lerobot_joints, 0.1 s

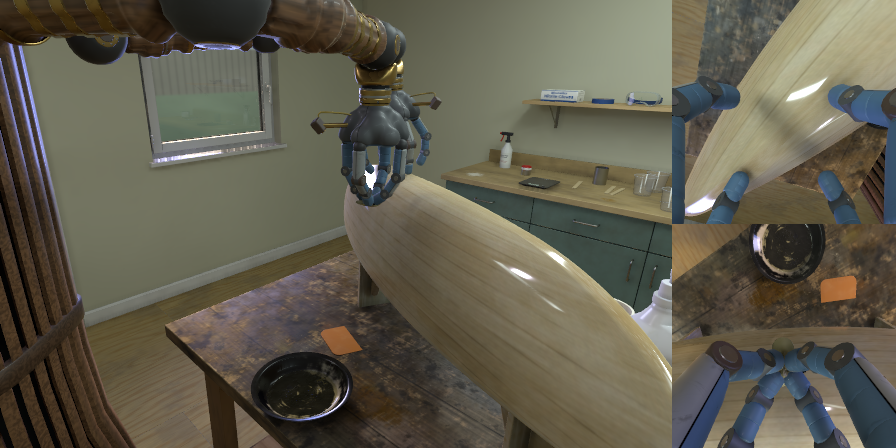R joints 20 91 -95 89 91 -85 9, 707 16 466, -1 0 -100, 50 87 0, 5, tips 0 -13 176, 13 0 176, 0 12 176, -11 -1 175. L joints 47 94 -96 89 90 -79 151, 785 288 478, 10 -2 -99, 31 -95 5, 121, tips 0 70 179, 69 0 179, 0 -71 179, -69 0 179. Torso joints 653. Camera 649 -833 712, -1 94 -34, 100 2 0
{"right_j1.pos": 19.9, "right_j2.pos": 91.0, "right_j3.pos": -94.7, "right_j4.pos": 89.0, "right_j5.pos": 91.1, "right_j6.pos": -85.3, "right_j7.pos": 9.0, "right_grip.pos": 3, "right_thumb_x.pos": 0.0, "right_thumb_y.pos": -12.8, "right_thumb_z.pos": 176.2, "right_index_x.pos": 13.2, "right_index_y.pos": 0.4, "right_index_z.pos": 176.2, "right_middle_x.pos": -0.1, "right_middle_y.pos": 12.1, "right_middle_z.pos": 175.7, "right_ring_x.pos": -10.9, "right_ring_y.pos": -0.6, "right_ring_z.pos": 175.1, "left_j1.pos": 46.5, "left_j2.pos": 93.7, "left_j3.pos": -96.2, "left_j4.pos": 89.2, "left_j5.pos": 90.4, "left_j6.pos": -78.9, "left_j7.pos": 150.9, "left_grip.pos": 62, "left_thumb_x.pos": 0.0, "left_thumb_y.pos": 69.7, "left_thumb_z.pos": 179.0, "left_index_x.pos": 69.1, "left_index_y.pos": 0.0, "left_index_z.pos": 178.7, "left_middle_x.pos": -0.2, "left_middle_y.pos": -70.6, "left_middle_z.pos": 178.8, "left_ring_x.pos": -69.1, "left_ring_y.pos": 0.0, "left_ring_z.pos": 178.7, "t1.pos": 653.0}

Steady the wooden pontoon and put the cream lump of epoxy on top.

{"right_j1.pos": 17.0, "right_j2.pos": 92.9, "right_j3.pos": -93.2, "right_j4.pos": 80.8, "right_j5.pos": 93.1, "right_j6.pos": -87.2, "right_j7.pos": 3.6, "right_grip.pos": 0, "right_thumb_x.pos": 0.0, "right_thumb_y.pos": -2.0, "right_thumb_z.pos": 170.0, "right_index_x.pos": -4.0, "right_index_y.pos": 0.3, "right_index_z.pos": 165.3, "right_middle_x.pos": -0.1, "right_middle_y.pos": -4.5, "right_middle_z.pos": 165.5, "right_ring_x.pos": 3.9, "right_ring_y.pos": -0.3, "right_ring_z.pos": 165.1, "left_j1.pos": 46.9, "left_j2.pos": 93.4, "left_j3.pos": -96.0, "left_j4.pos": 89.3, "left_j5.pos": 90.5, "left_j6.pos": -78.4, "left_j7.pos": 150.7, "left_grip.pos": 62, "left_thumb_x.pos": 0.0, "left_thumb_y.pos": 69.3, "left_thumb_z.pos": 178.2, "left_index_x.pos": 69.3, "left_index_y.pos": 0.0, "left_index_z.pos": 178.6, "left_middle_x.pos": -1.1, "left_middle_y.pos": -71.5, "left_middle_z.pos": 179.2, "left_ring_x.pos": -70.2, "left_ring_y.pos": 0.0, "left_ring_z.pos": 178.6, "t1.pos": 652.1}
